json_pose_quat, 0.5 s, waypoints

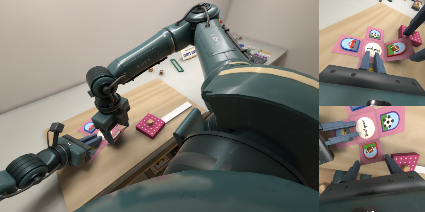R 359 -210 76, 0 1 -100, 18 -98 -1, 72. L 439 -158 28, 15 -84 -52, -98 -18 1, 14. Base. Head -54 45. Camera 77 -66 483, 42 -57 -70, -80 -59 0
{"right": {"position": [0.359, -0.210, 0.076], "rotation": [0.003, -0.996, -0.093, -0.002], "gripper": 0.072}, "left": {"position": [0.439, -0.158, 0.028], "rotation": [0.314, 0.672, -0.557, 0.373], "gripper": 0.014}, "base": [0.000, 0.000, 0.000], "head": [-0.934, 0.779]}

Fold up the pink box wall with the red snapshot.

{"right": {"position": [0.423, -0.198, 0.089], "rotation": [0.003, -0.996, -0.093, -0.005], "gripper": 0.067}, "left": {"position": [0.439, -0.157, 0.026], "rotation": [0.310, 0.678, -0.557, 0.367]}}
